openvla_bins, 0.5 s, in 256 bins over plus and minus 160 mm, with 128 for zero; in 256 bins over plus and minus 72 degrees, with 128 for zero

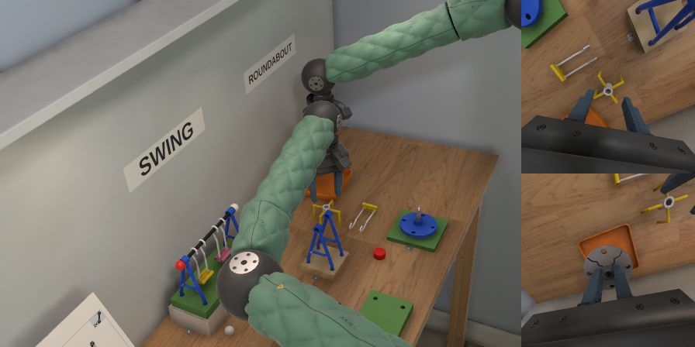R 165 -68 1614, 10 83 56, -57 51 -65, 20. L 160 50 1496, 10 82 56, -96 23 -16, 52. Base. Camera 980, -10 -82 -56

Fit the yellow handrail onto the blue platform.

128 128 128 128 128 128 29 129 142 138 128 128 128 120 128 128 128
